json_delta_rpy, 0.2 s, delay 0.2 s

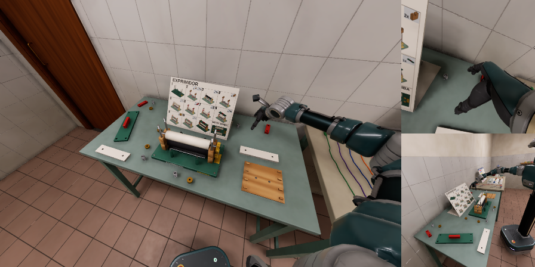R 626 -428 125, 19 23 -95, 79 -62 1, 96, tips 15 -11 123, 24 105 125, 6 105 125, -10 40 66, -21 39 60. Base. Head -11 46. Camera 132 -22 614, 68 -13 -72, -20 -98 0

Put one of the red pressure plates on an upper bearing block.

{"arm": {"position": {"x": 5.3, "y": -47.9, "z": -15.4}, "rotation": {"roll": 0.1, "pitch": -0.1, "yaw": -0.2}}}
